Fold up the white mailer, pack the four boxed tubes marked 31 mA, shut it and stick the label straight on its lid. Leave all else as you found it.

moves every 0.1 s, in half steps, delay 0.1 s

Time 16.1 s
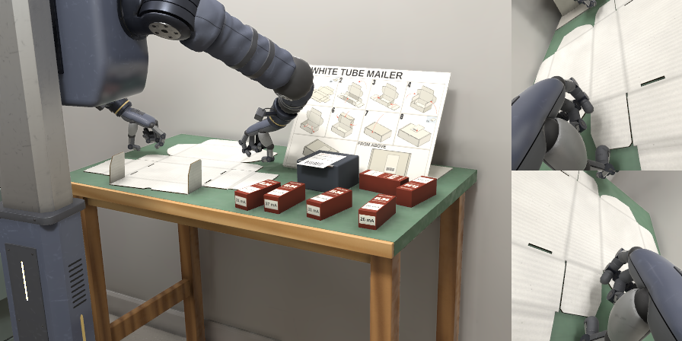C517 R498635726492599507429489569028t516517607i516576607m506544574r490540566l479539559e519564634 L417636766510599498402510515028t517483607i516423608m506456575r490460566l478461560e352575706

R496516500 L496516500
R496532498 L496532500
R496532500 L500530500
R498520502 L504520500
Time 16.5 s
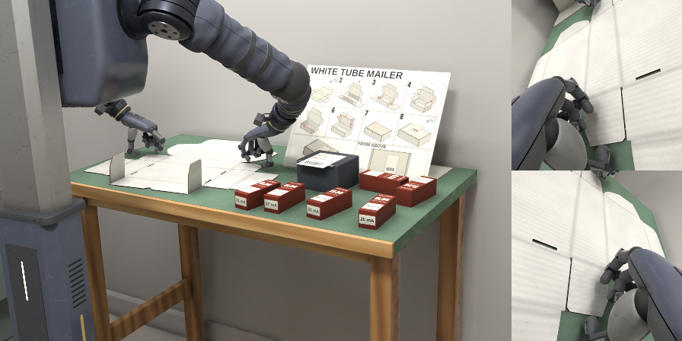C517 R497640726492599507429489570028t516517607i516576607m506544574r490540566l479539559e517566634 L416640766510599498402510514028t517483607i516423608m506456575r490460566l478461560e354575706

R492508503 L508510497
R488504505500500498500 L512502493
R490508501496500494500 L517502491
R498514498493500492500 L514500493t500500499
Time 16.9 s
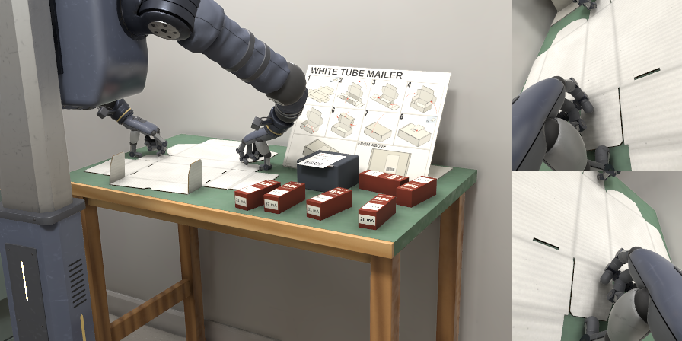C517 R495642727493600507429490570028t516517607i516576607m506544574r490540566l479539559e515567636 L418641765510600498402510514029t516483607i516423608m506456575r490460566l478461560e356576706

R498514498492500494500t501501500 L514492493t500499499
L512484495t501497499
Rt502501500 L514472495t501497498
R498512498500500502500i500501502 L518466493
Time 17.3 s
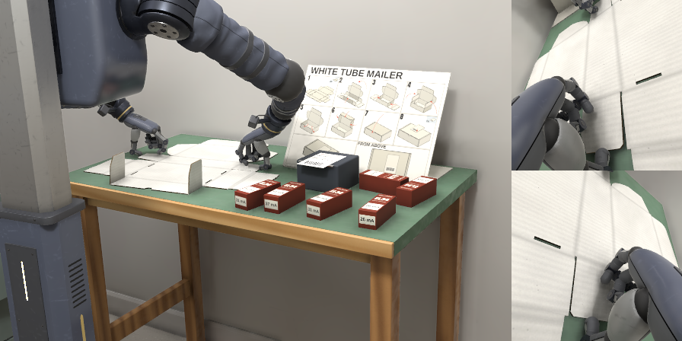C517 R496642726498600503429496570028t515517607i516576606m506544574r490540566l479539559e515566637 L418638764510600499402510514031t515485608i516423608m506456575r490460566l478461560e354576705

L525464492t502496498
L529464488t502495498
L535466484500498498500t502495498
Rt502501499i499501502 L541472483498496496500t502495498
